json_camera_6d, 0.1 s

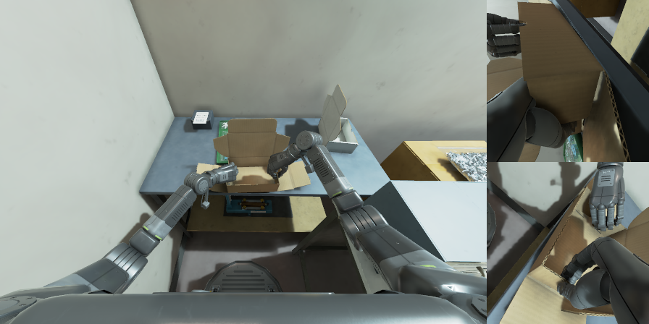R 151 63 733, 10 59 80, -99 9 5, 0, tips 16 41 124, 20 53 125, 6 53 124, -11 44 120, -27 50 109. L -70 49 788, -3 -20 98, -100 3 -2, 0, tips 16 -44 121, 20 -57 125, 4 -57 124, -12 -56 122, -28 -56 109. Base. Head 0 50. Camera 664, 0 -64 -77
{"right": {"position": [0.151, 0.063, 0.733], "rotation": [0.045, 0.800, -0.598, -0.994, 0.093, 0.050], "gripper": 0.000, "thumb": [0.016, 0.041, 0.124], "index": [0.020, 0.053, 0.125], "middle": [0.006, 0.053, 0.124], "ring": [-0.011, 0.044, 0.120], "little": [-0.027, 0.050, 0.109]}, "left": {"position": [-0.070, 0.049, 0.788], "rotation": [0.027, 0.979, 0.202, -0.999, 0.033, -0.023], "gripper": 0.000, "thumb": [0.016, -0.044, 0.121], "index": [0.020, -0.057, 0.125], "middle": [0.004, -0.057, 0.124], "ring": [-0.012, -0.056, 0.122], "little": [-0.028, -0.056, 0.109]}, "base": [0.000, 0.000, 0.000], "head": [0.000, 0.872]}

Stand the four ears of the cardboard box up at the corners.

{"right": {"position": [0.151, 0.065, 0.735], "rotation": [0.038, 0.799, -0.601, -0.994, 0.091, 0.058], "gripper": 0.000, "thumb": [0.020, 0.068, 0.110], "index": [0.020, 0.040, 0.119], "middle": [0.005, 0.039, 0.116], "ring": [-0.012, 0.046, 0.121], "little": [-0.027, 0.051, 0.109]}, "left": {"position": [-0.071, 0.052, 0.791], "rotation": [0.027, 0.960, 0.277, -0.999, 0.034, -0.020], "gripper": 0.000, "thumb": [0.017, -0.061, 0.114], "index": [0.020, -0.043, 0.120], "middle": [0.005, -0.053, 0.122], "ring": [-0.012, -0.053, 0.121], "little": [-0.027, -0.055, 0.109]}, "base": [0.000, 0.000, 0.000], "head": [0.000, 0.872]}
